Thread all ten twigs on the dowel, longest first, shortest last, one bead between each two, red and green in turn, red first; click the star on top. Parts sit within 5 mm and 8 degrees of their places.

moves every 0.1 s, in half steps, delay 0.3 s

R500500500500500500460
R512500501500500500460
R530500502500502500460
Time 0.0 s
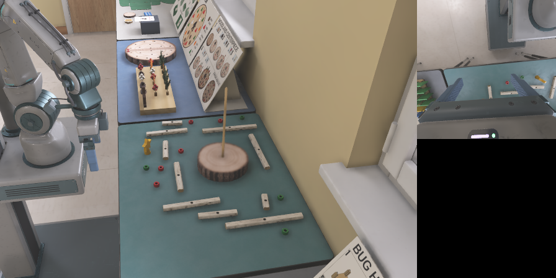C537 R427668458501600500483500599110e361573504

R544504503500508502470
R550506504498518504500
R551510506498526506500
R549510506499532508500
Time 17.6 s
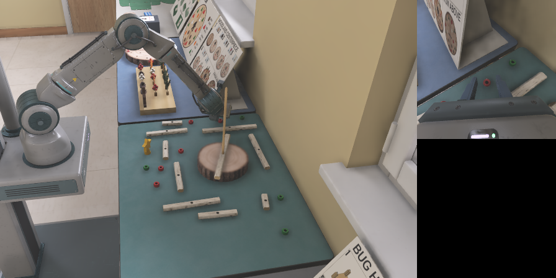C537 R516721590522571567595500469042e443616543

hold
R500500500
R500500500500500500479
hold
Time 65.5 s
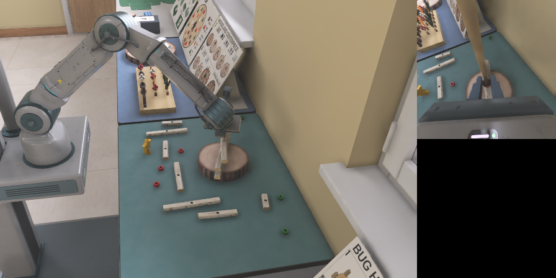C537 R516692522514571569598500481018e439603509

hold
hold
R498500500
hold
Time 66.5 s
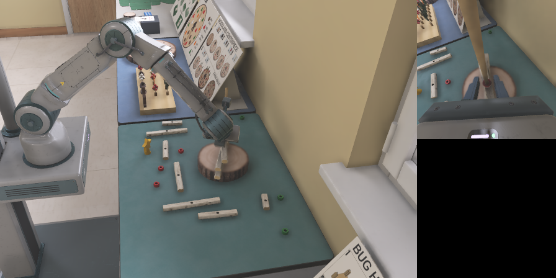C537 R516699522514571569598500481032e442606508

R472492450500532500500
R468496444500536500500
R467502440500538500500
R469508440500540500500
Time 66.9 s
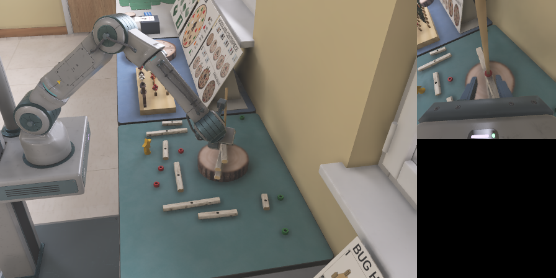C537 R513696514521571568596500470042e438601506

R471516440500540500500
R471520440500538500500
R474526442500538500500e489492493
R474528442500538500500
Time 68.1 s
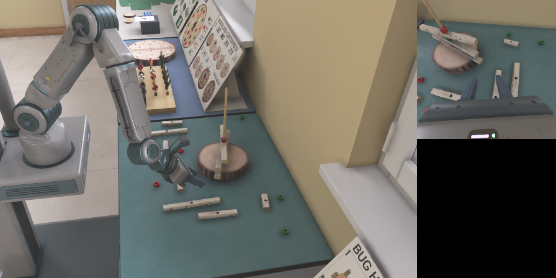C537 R495709478565570529541500409042e428593498

R493526486
R498514496
hold
R500502500
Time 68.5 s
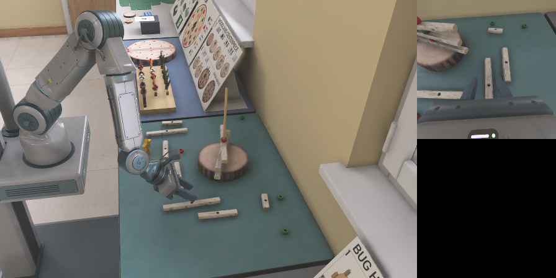C537 R491717471569570517523500403042e432597496

hold
hold
hold
R504512502500502500500
R506524502
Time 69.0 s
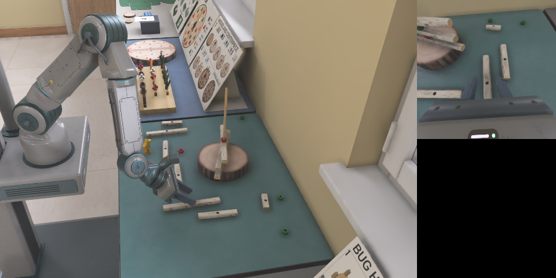C537 R490719470569570516523500403042e433598495

R506534502500502502500
R504532500500502500493
R502522500500502500500
R502512500
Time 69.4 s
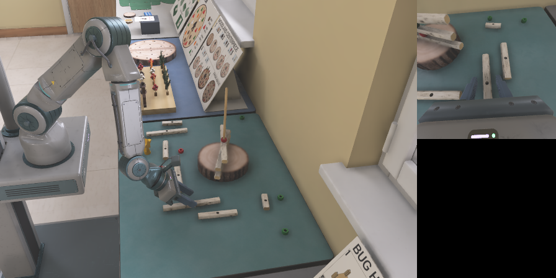C537 R491722470569571516522500402042e435600495

hold
hold
R500500500500500500477
hold
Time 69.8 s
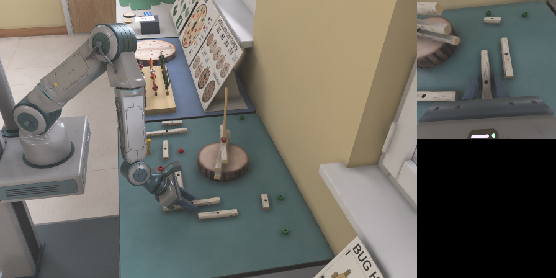C537 R492727470569571515521500402035e439604495

R500500500
hold
R500500500500500500492
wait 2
R500482502
R500460504500496500500
R499432512500486500500
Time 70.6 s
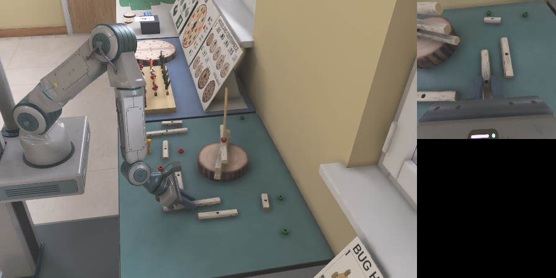C537 R492727470569571515521500402018e439604495

R500416520500476500500
R500404530500468500500
R501402540500464502500
R504402548498462502500e438454527
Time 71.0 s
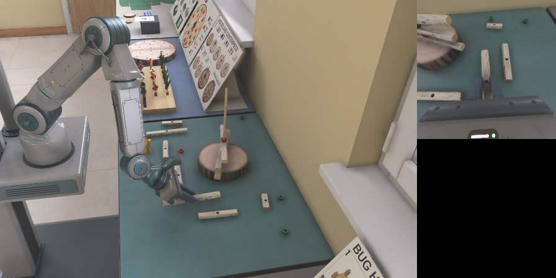C537 R492719472569571518525500403018e433598496

R504404552498462502500
R504408558500462502500
R507408560500462502500
R511410561500460500500
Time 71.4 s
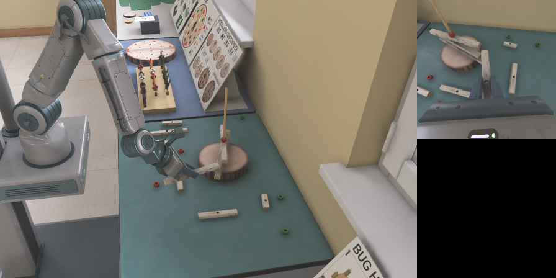C537 R492698479562571533548500412018e419587499

R515412563502460500500
R519414563502462500500
R523416564502462500500
R531416564502462500500
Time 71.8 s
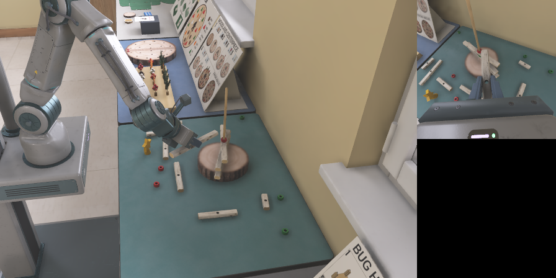C537 R494679492550572549570500429018e409581504

R539420559502462500500
R549424558502462498500
R554430556502464498500
R558446548502470500500
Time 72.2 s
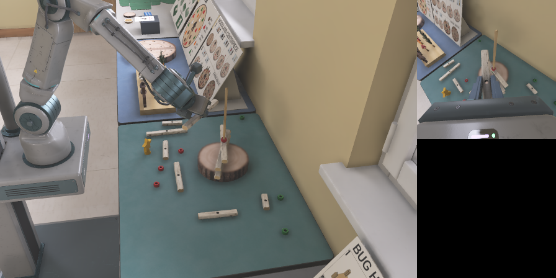C537 R499660506534571561587500451018e408581506

R557464538502478500500
R544488527502488500500
R529506518
R513510511
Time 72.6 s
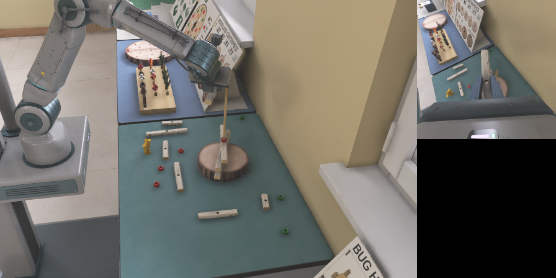C537 R509646517517571568597500475018e418586507

R504508506
R500504502
hold
hold
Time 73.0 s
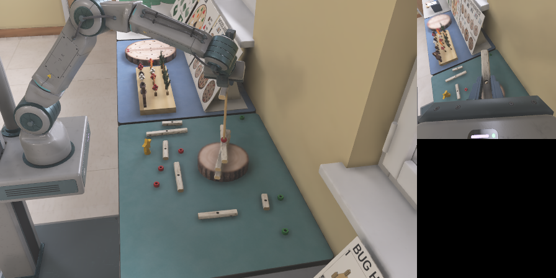C537 R516645522513571570598500481018e425591507

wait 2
R500508500
R502514500
R502518500
R500520500
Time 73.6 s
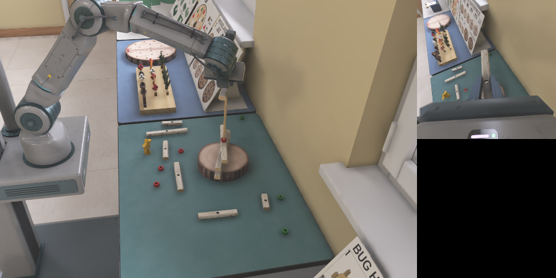C537 R516646522514571570598500481018e425591508

R498534500
R500550500
R500570500
R500588500
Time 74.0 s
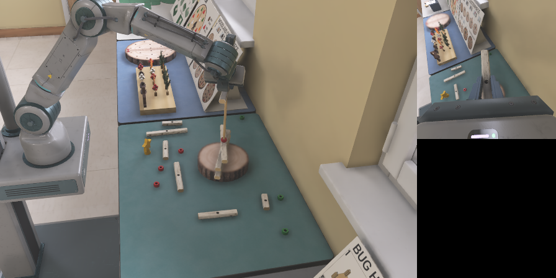C537 R516649522514571570598500481018e426591508

R500598500e529524506
R500600500
R500600500
R500596500
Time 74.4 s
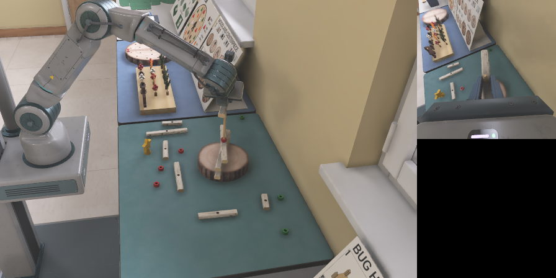C537 R516664522514571570598500481018e429594507

R500586500
R500568500
R500544500
R500524500500500498514
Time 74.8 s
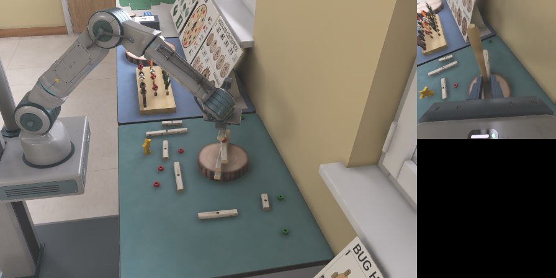C537 R516685522514571570598500481018e436600507

R500510500
hold
hold
hold
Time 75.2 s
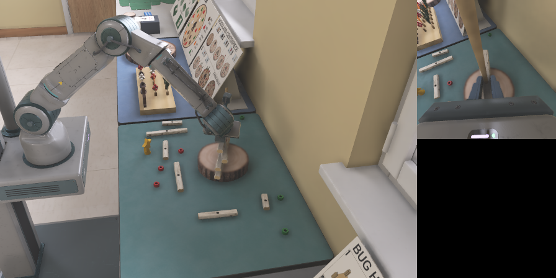C537 R517695522514571569598500480030e440604507

hold
R499490486500500500510
R504480470
R521472454500508500500
R542472445500518502500
R564482439500526502500
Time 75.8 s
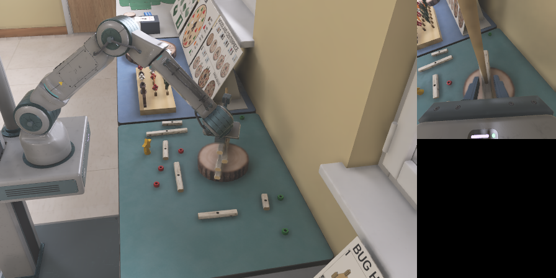C537 R516695521514571569598500480034e440604506

R578496438500532500500
R584518438500534498500
R584532439500536498500
R580546440500536500500
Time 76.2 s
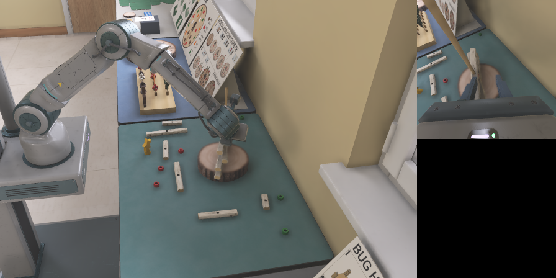C537 R524690510521571567595500470042e442606502

R574554442500536500500
R570560441500536498500e533560485
R566564439500534498500
R560566443498528498500
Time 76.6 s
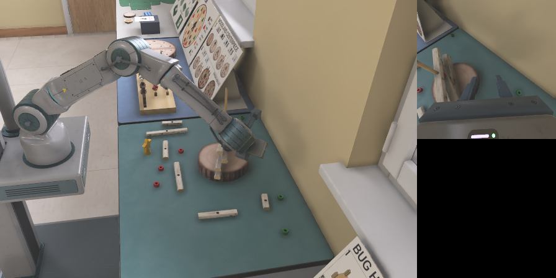C537 R542696497537571560585501447042e449616497

R552564448498522498500
R539556461
R526544476
R515528489
